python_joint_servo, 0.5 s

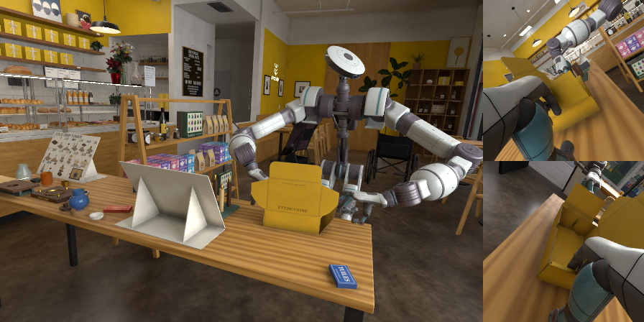R joints 78 40 -61 82 90 -72 -62, 741 -170 61, 4 -8 -100, -5 100 -8, 47, tips 21 12 153, 22 104 155, 9 54 93. L joints 61 59 -59 96 133 -36 -81, 668 191 65, 18 -48 -86, -30 81 -51, 34, tips 23 -21 139, 23 -95 140, 9 -54 92. Torso joints 473. Base. Camera 1881 375 530, -84 -49 -21, -51 86 4
right.servo_j([1.355, 0.700, -1.064, 1.440, 1.577, -1.259, -1.089])
right.gripper.move(0.047)
right.move_thumb(0.021, 0.012, 0.153)
right.move_index(0.022, 0.104, 0.155)
right.move_middle(0.009, 0.054, 0.093)
left.servo_j([1.070, 1.024, -1.036, 1.675, 2.325, -0.629, -1.419])
left.gripper.move(0.034)
left.move_thumb(0.023, -0.021, 0.139)
left.move_index(0.023, -0.095, 0.140)
left.move_middle(0.009, -0.054, 0.092)
torso.move(0.473)
base.move(0.000, 0.000, 0.000)

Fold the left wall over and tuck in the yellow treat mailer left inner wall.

right.servo_j([1.366, 0.674, -1.100, 1.400, 1.538, -1.284, -1.070])
right.move_thumb(0.021, 0.011, 0.153)
right.move_index(0.021, 0.102, 0.155)
right.move_middle(0.008, 0.056, 0.097)
left.servo_j([1.131, 0.932, -1.067, 1.684, 2.252, -0.562, -1.318])
left.move_index(0.023, -0.096, 0.140)
left.move_middle(0.009, -0.054, 0.093)
torso.move(0.472)
